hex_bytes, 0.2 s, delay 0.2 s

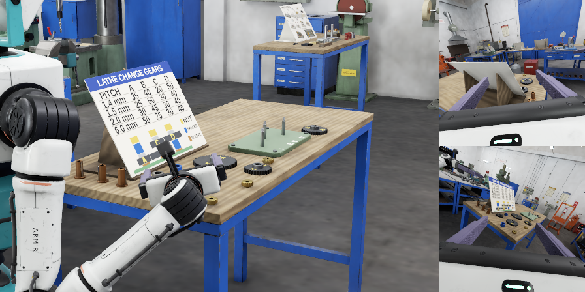R -75 405 1326, -7 7 100, 97 -22 8, 128. L -448 337 1831, 100 7 0, 0 -2 -100, 128. Base. Camera 1441, 0 26 97, 100 0 0

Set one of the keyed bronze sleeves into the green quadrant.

80080080080080080000076981D8357B36E0832500800800800
